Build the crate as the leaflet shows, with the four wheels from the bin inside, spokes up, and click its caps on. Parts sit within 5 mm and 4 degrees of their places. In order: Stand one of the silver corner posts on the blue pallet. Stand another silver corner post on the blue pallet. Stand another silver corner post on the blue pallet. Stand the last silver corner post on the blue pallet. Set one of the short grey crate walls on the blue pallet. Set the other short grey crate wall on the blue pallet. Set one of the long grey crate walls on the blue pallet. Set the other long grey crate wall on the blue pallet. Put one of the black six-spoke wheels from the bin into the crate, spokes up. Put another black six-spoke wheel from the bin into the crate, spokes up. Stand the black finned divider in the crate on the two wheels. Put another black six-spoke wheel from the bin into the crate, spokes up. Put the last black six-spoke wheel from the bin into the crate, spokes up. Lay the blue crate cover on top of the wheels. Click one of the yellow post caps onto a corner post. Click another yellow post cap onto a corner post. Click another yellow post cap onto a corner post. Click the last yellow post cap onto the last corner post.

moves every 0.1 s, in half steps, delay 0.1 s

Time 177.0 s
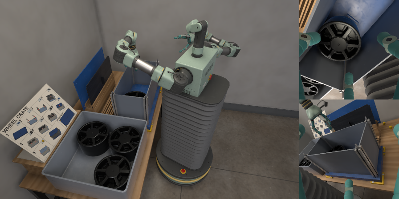C543 R557689641404513476499586551142t500418646i571541646m429541646e666695607 L463703571500600499557501582100t500558646i550471647m450470647e456638499

B515470512
B509481507
hold
hold
hold
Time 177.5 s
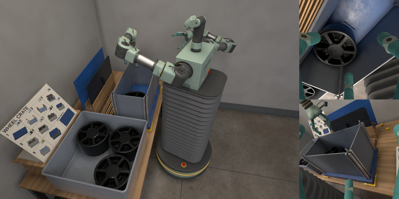C543 R554689652405513473498586551142t500418646i571541646m429541646e664695624 L462703580500600499555501584100t500558646i550471647m450470647e458638509

hold
hold
hold
hold
hold
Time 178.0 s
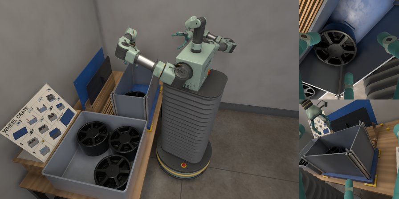C543 R554689653404513474498586551142t500418646i571541646m429541646e664695625 L462703580500600499555501584100t500558646i550471647m450470647e458638510

hold
L488498473500498500500
L474502450500496500500
R500498500 L453504420500492500500
L441504397500492500500
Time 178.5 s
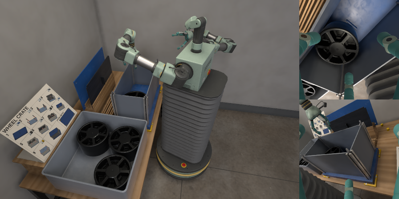C543 R554689652404513474498586551142t500418646i571541646m429541646e664695625 L459703575500600499553501585100t500558646i550471647m450470647e457638507

L432504382500490500500
L429504374500490500500
L428504372500488500500
L429504374500488500500
L427506375500488500500
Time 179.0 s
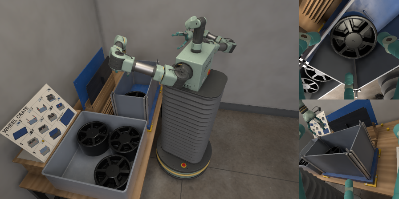C543 R554689652404513474498586551142t500418646i571541646m429541646e664695625 L443705549500600500546500589100t500558646i550471647m450470647e452640479

L427506375500490500500
L427506375500490500500
L427504375500490500500
L429506374500488500500
L429504374500488500500
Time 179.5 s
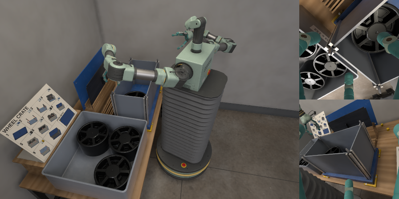C543 R554689652404513474498586551142t500418646i571541646m429541646e664695625 L428706523500600500539500592100t500558646i550471647m450470647e454642458

L427504375500488500500
L427504375498490501500
L427506375498490501500
L429506374498490501500
L429508374501488502500
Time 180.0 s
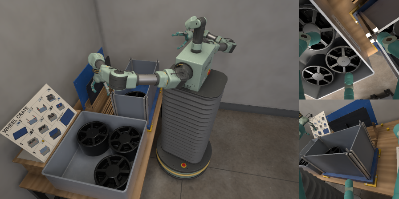C543 R554689652405513474498586551142t500418646i571541646m429541646e664695625 L414708500501600500533500595100t500558646i550471647m450470647e457645446

L429510374501488502500
L430522378501490502500
L432536382498490501500
L437560392498490501500
L445582406498492501500
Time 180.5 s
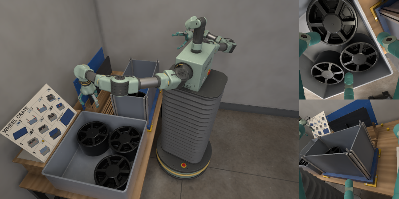C543 R554689652405513474498586551142t500418646i571541646m429541646e664695625 L397714473501600500524499597100t500558646i550471647m450470647e459651439

L458606427500494500500
L471620445501496502500
L483632466
L492636482499498503500
L499634492
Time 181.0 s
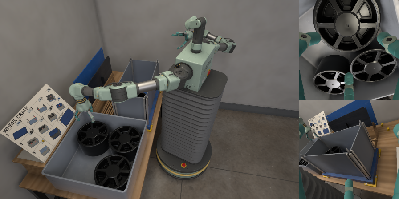C543 R554689652405514474498586551142t500418646i571541646m429541646e664695625 L391739462501600500521499598100t500558646i550471647m450470647e456664441

L501628497
L502606499
L502580499
L502546499
hold
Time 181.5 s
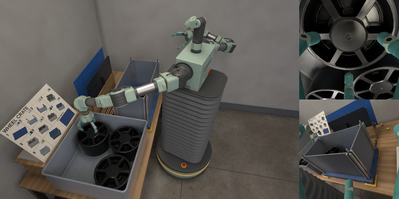C543 R554689652405514474498586551142t500418646i571541646m429541646e664695625 L391759462500600500521500598100t500558646i550471647m450470647e455675445

hold
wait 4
L503498501
hold
L501498502
hold
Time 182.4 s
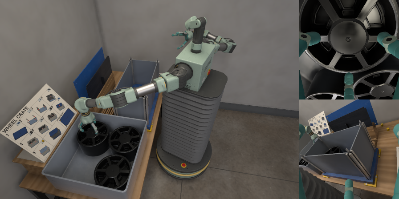C543 R554689652405513474498586551142t500418646i571541646m429541646e664695625 L391761462500600500521500598100t500558646i550471647m450470647e454677445

hold
hold
L502516499
L502540499
L500566500
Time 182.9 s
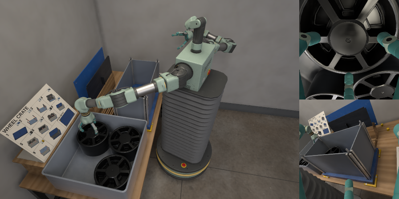C543 R554689652405513474498586551142t500418646i571541646m429541646e664695625 L391764462500600500521500598100t500558646i550471647m450470647e454678447

L500578500
L500572500
L501558497
L502534499
L502514499
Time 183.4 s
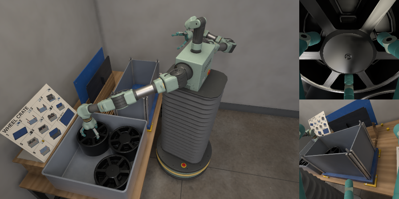C543 R553689652405514474498586551142t500418646i571541646m429541646e664695625 L390777462500600500521500598100t500558646i550471647m450470647e454687453

hold
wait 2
Lt500493500i496503500m504503500
hold
Lt500495500i496503500m504503500
Lt500499500i496502500m504503500
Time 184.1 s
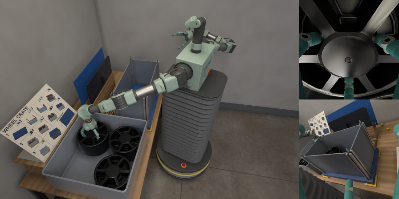C543 R554689652405513474498586551142t500418646i571541646m429541646e664695625 L390778462500600500521500598090t500551646i547473647m453473647e454689454

Li496502500m504502500
Lt500497500i496502500m504502500
Lt500495500i499500500m501500500
Lt500495500
Lt500495500i492504500m508504500
Lt500482497i475515495m525514495
Lt500470492i461523486m539523486
Lt500466490i457525482m543524482
L502490499i457523482
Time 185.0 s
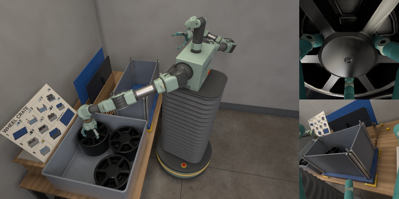C543 R554689652405513474498586551142t500418646i571541646m429541646e664695625 L390778462500600500521500598080t500547646i543476646m458476647e454689454

L502474499
L501456497
L499436498
L500410500
L503376503
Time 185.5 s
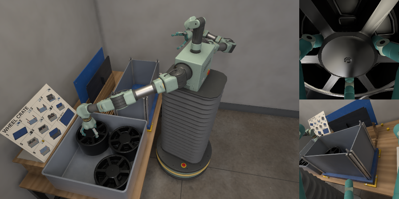C543 R553688652405514474498586551142t500418646i571541646m429541646e664695625 L390772462500600500521500598080t500547646i543475646m458476647e454684450

L503354503
L504342500
L504344500e509412476
L503342501e507414486
L503342503m543522482
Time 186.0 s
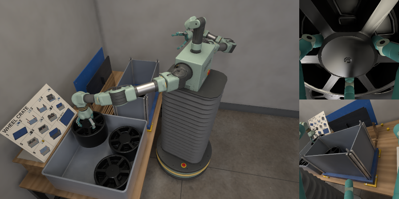C543 R553689652405514474498586551142t500418646i571541646m429541646e664695625 L390743462500600500521500598080t500547646i543475646m458476647e456666442

L503340503
L505340502
L506342504
L509342511
L517344523500502500500
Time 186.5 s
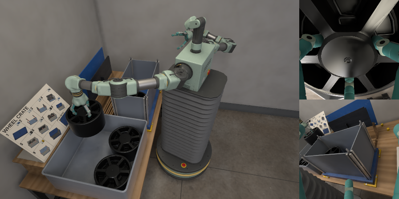C543 R553688652405514474498586551142t500418646i571541646m429541646e664695625 L390713462500600500521500598080t500547646i543475646m458476647e458651441

L527352541500504500500
L541364563500506500500m543521482
L555386583500508500500
L565410602500512500500
L575436613500512500500
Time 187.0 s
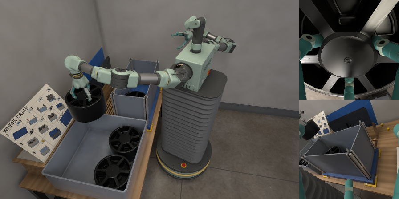C543 R553689652405514474498586551142t500418646i571541646m429541646e664695625 L397689475500600500525500597080t500546646i543475646m458476647e461638443

L578460621500514500500
L581476622500512500500
L581484622500514500500
L582488621500512500500
L583490623500514500500
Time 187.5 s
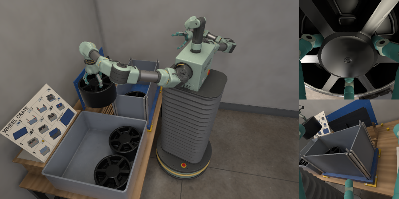C543 R553689652405514474498586551142t500418646i571541646m429541646e664695625 L413685500500600500535500594080t500546646i543475646m458476647e460634448

L583490623502514499500
L581490624502514499500
L581488622502512499500
L581490622500512500500
L580490620500512500500i456523482m544521482
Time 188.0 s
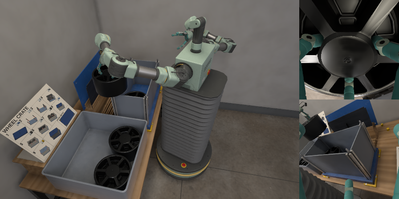C543 R553689652405514474498586551142t500418646i571541646m429541646e664695625 L429685526500600500543500590080t500546646i543475646m458476647e457632461

L581490622502514499500
L580490620502514499500
L580490620502514499500
L582490619500514500500
L580490620501514502500
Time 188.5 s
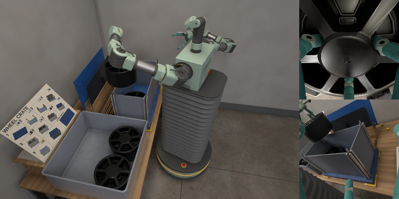C543 R554689652405513474498586551142t500418646i571541646m429541646e664695625 L445686551500600500552500586080t500546646i543475646m458475647e456630482

L580490620502514499500
L579490618502512499500
L579490618502512499500i456522482m544521482
L579490618501512502500
L578490616501514502500
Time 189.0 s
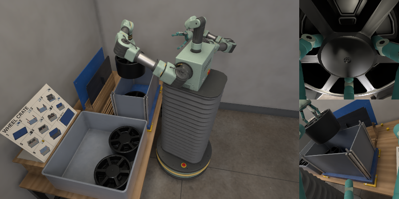C543 R554689652405513474498586551142t500418646i571541646m429541646e664695625 L461686577500600500560500580080t500546646i543475646m458475647e461629506

L577490613501514502500
L567492597502512499500
L552496573502508499500
L533498544
L515496519
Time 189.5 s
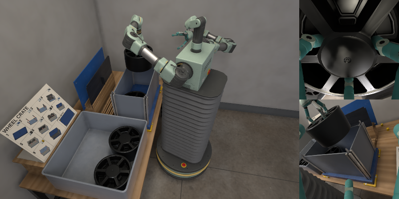C543 R554689653405513474498586551142t500418646i571541646m429541646e664695625 L474687597500600500565500576080t500546646i543475646m458475647e470630526

hold
L503490497
hold
hold
hold
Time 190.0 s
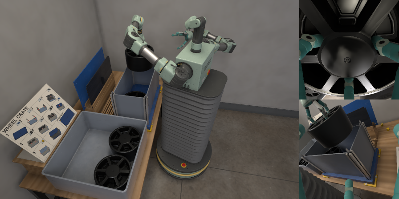C543 R554689652405513474498586551142t500418646i571541646m429541646e664695625 L475687598500600500565500576080t500546646i543475646m458475647e471630527

hold
L501490493
hold
hold
hold
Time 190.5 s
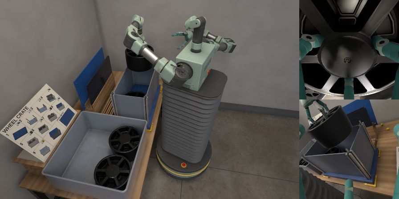C543 R554689652405513474498586551142t500418646i571541646m429541646e664695625 L475687598500600500565500576080t500546646i543475646m458475647e470630527

L504488494
hold
Lt500469491i456521483m545520482
L502490495
L502500495501502502500
L502512495
L504524494
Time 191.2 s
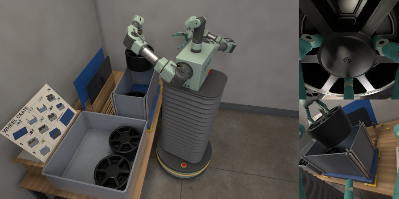C543 R554689652405513474498586551142t500418646i571541646m429541646e664695625 L475688598500600500566500575080t500546646i543475647m458475647e470631526

L504528494498502501500
L502532495
L502534495
L503536497
L503538497
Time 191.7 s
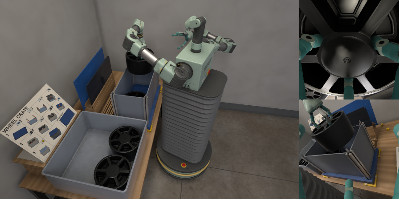C543 R554689652405513474498586551142t500418646i571541646m429541646e664695625 L475696597500600499567501575080t500546646i543474647m458475647e468636527

L503546497
L501558497
L503570497
L503578497
L503580497
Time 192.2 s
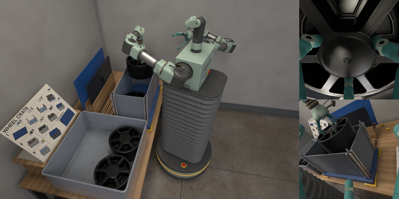C543 R554689652405513474498586551142t500418646i571541646m429541646e664695625 L475710598500600499567501574080t500546646i543474647m458475647e465645528

L503582497
L501582497
L501582497
L502582499
L503582497t500470491i455521482
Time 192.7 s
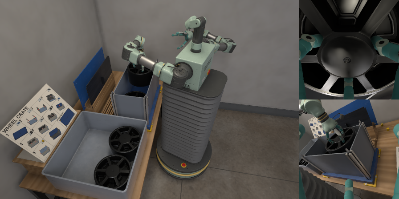C543 R554689652405513474498586551142t500418646i571541646m429541646e664695625 L475729598500600499567501575080t500546646i543474647m458475647e463657530

L503584497
L503582497
L504582498
L502578499
L502570499
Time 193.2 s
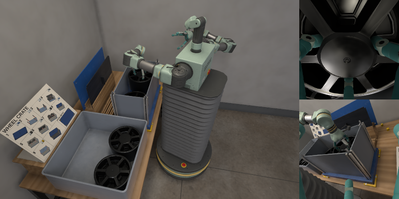C543 R554689652405513474498586551142t500418646i571541646m429541646e664695625 L475749598500600499567501575080t500545646i543474647m458475647e464670532

L501558497
L501544497503500501500
L502534495
L502526495
L501520493
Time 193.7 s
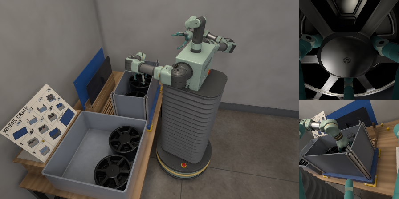C543 R554689652405513474498586551142t500418646i571541646m429541646e664695625 L475762598500600500567500575080t500545646i543474647m458475647e465679532

L502516495
L502512495
L501504497
L501496497
hold
